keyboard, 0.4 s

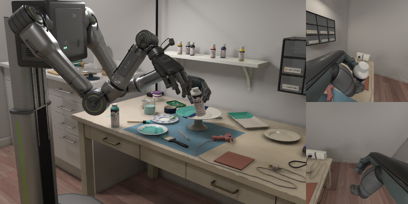R 112 308 1246, 34 94 5, 41 -10 -91, 44, tips 17 25 148, 28 87 149, 7 87 149, -12 48 78, -25 47 71. L 225 423 1553, 8 71 -70, -97 23 11, 40, tips 18 -22 149, 29 -79 149, 8 -81 150, -12 -51 66, -26 -50 60. Camera 682, 0 27 96, 100 0 0

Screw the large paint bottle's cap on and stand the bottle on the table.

L> a1 r2 w107 k2 q9 j2 x15 index 1 -1 0
